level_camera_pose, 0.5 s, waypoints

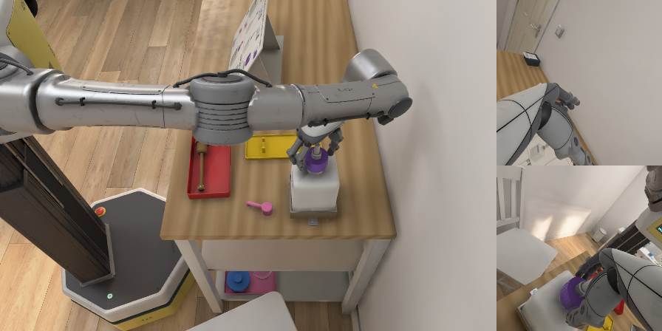R 105 736 546, 0 100 0, -94 0 -34, 63, tips 12 11 134, 25 90 135, 7 90 135, -11 43 71. L -101 478 1023, 73 34 -59, -56 -19 -81, 104, tips 9 10 133, 25 -112 135, 7 -113 135, -11 -113 131. Base. Camera 927, -6 81 58, 100 8 0
R526684386500600500406500466063t500500500i500500500m500500500r500500500 L475619506573534441444481419104t500500500i500500500m500500500r500500500 B500500500

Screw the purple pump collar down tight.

R526684386500600500472500404063
